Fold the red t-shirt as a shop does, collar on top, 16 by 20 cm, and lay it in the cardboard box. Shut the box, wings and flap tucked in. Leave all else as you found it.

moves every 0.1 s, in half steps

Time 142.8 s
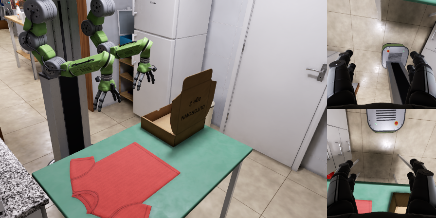C529 R433664549500600500559500581126t518426647i518574647m482574647r482426647e360621564 L479656610500600500441500419126t518574647i518426647m482426647r482574647e413614644

R498498500 L498498500
E490498
R498500500 E465495
E431489
E399485
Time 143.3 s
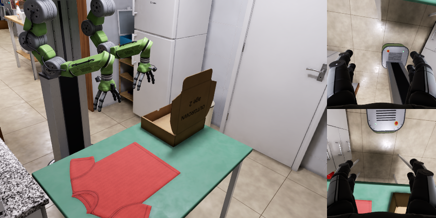C529 R433664549500600500559500581126t518426647i518574647m482574647r482426647e361620564 L479656610500600500441500419126t518574647i518426647m482426647r482574647e414614644

E380481
E378481
E394483
E426489
hold
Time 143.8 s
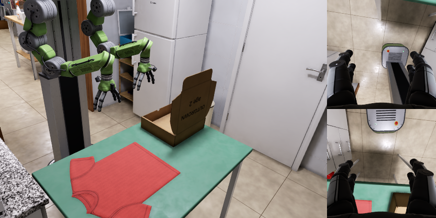C529 R433664549500600500559500581126t518426647i518574647m482574647r482426647e361620564 L479656610500600500441500419126t518574647i518426647m482426647r482574647e414614644

hold
hold
hold
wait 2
R497498500 Lt500499500i500501500m500501500r500499500
R490496500500492500500t500506500i500494500m500494500r500506500 L491498498500508500500t500494500i500506500m500506500r500494500
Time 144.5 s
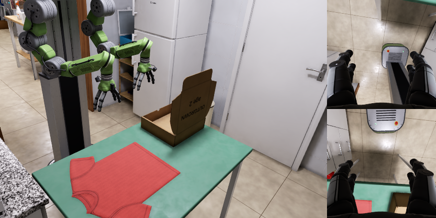C529 R433663549500600500558500581126t518426647i518574647m482574647r482426647e361620564 L479656610500600500441500419126t518573647i518427647m482427647r482573647e414614644

R482494501500484500500t500512500i500489500m500489500r500511500 L485498494500516500500t500488500i500512500m500512500r500488500
R476494502500480500500t500511500i500489500m500489500r500511500e489500502 L479496492500520500500t500489500i500512500m500512500r500488500e488492506
R474494501500478500500t500509499i500489499m500489499r500511499e478496503 L477496491500522500500t500491500i500511500m500511500r500489500e488494506
R473492503500474500500t500506500i500489500m500489500r500511500e486496502 L475496489500526500500t500494500i500511500m500511500r500489500e488496506
R470490503500472500500t500505500i500489500m500489500r500511500 L475496489500528500500t500495500i500511500m500511500r500489500
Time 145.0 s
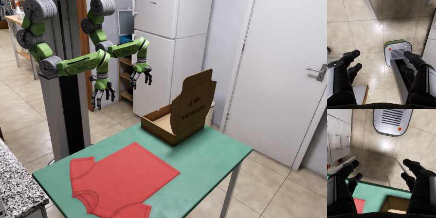C529 R427662550499600500540500592098t518442647i518556647m482556647r482444647e356620565 L474655607500600500425500434098t518558647i518445647m482445647r482555647e411613646

R469492502500470500500t500506500i500488500m500488500r500512500 L474496488500530500500t500495500i500511500m500511500r500489500
R466490502500470500500t500507500i500489500m500489500r500511500 L472496487500532500500t500493500i500511500m500511500r500489500
R465490504500468500500t500508500i500489500m500489500r500511500 L469496488500532500500t500492500i500511500m500511500r500489500
R463490503500466500500t500508500i500488500m500488500r500512500e482496504 L468496486500534500500t500491500i500512500m500512500r500488500e487492511
R463490503500464500500t500508500i500488500m500488500r500512500 L468494486499536502500t500491500i500512500m500512500r500488500
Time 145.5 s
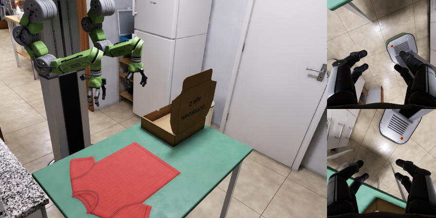C529 R418659550500600500511500599070t518453647i518539647m482539647r482461647e348619567 L466654603500600501409501459070t518547647i518461647m482461647r482539647e408613648

R460490503500464500500t500509500i500488500m500488500r500512500 L468494486499536502500t500491500i500512500m500512500r500488500
R460490503500464500500t500509500i500495500m500495500r500505500 L466494485500536500500t500492500i500505500m500505500r500495500
R462488502500462500500t500511500i500495500m500495500r500505500 L466496485500536500500t500490500i500505500m500505500r500494500
R462488502500462500500t500512500i500496500m500496500r500504500 L466496485500538500500t500488500i500503500m500503500
R460490503500462500500t500503500i500493499m500493499r500507499 L468496486500538500500t500497499i500508498m500508498r500493498
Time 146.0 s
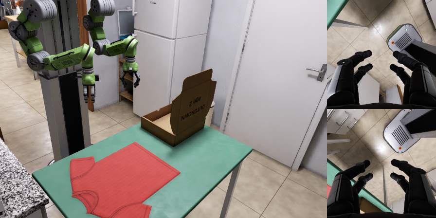C529 R409657551500600500480500598047t518467647i518530647m482530647r482470647e338615570 L459653600501600500401501489048t518534647i518470647m482470647r482529647e405612651

R462490504498464499500t500512497i500478494m500478494r500522494 L469494485499536502500t500487497i500522494m500522494r500478494
R463490503499464502500t500503500i500500499m500500499r500500499 L469494485499536502500t500498500i500502500m500502500r500499500
R463490503499464502500i500505501m500505501r500495501 L469494485500536500500t500488498i500510497m500510497r500490497
R464490501500466500500 L469496485500534500500t500502501i500489503m500489503r500511503
R466490502500468500500 L471496486500534500500
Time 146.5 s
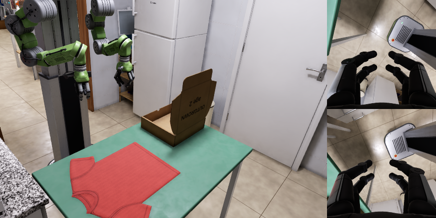C529 R398654551501600500447500585039t518472647i518527646m482527646r482473646e328611574 L450652595501600500403501525029t518524646i518479645m482479645r482521645e404612653

R466490502500468500500 L472496487500532500500
R469492502500468500500e475494514 L474496488499530502500
R470492503499472502500e479498512 L475496489499528502500
R473492503499474502500e482498511 L478496489502526501500
R474492501500476500500e483496513 L480496490502524501500
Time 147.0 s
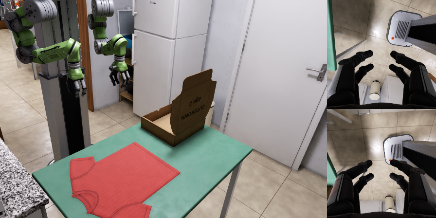C529 R390651552501600500426501567040t518472647i518528647m482528647r482472647e321609577 L443651592501600500413500550039t518528646i518473647m482473647r482527647e405612654

R477494501500478500500e485498514 L482498491500522500500
R482496501500482500500e488498509 L483498493500518500500
R489498502e495500504 L491498496500510500500
hold
hold
hold
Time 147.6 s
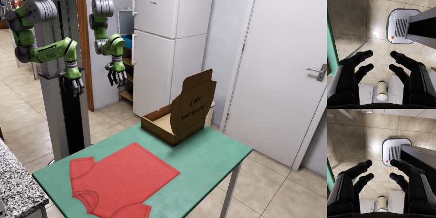C529 R387650552501600500419501559040t518472647i518528647m482528647r482472647e318609580 L440650591501600500419500559039t518528646i518473647m482473647r482527647e405612655

hold
R500500500500498500500 B504498499
B512493498
R501500498 B521488497
B529483495
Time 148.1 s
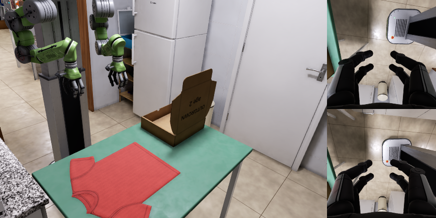C529 R389650547501600499419501559040t518472647i518528647m482528647r482472647e320609575 L442650585501600500419501559039t518528646i518473647m482473647r482527647e408613650

B536479493
B543474492
B549471492
B553469491
B556467490
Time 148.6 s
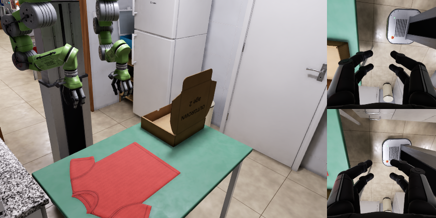C529 R399650518501600500421500562040t518472647i518528647m482528647r482472647e330609552 L453650555501600500421500562039t518528646i518473647m482473647r482527647e419613623

B559465489
B560464489
B560464489
B559465490
B557466490
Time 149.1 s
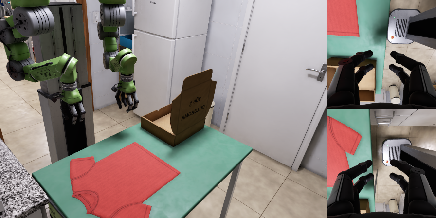C529 R409651482500600500424500565040t518472647i518528647m482528647r482472647e342609519 L465651517501600500424500565039t518528646i518473647m482473647r482527647e434612587

B553469491
B548472491
B543475492
B536478493
B529483495
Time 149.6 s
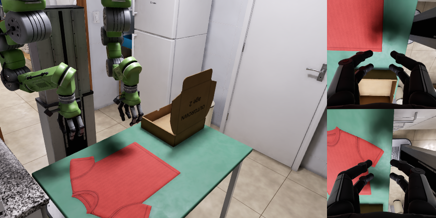C529 R416651456500600500426500567040t518472647i518528647m482528647r482472647e350608493 L473651489501600501426500567039t518528646i518472647m482472647r482527647e444612559

B521488497
B512493498
hold
hold
hold
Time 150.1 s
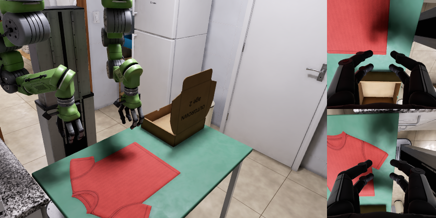C529 R417650452501600500426500567040t518472647i518528647m482528647r482472647e351608487 L474650485501600500426500567039t518528646i518472647m482472647r482527647e446612552

hold
hold
hold
E503503
E520518
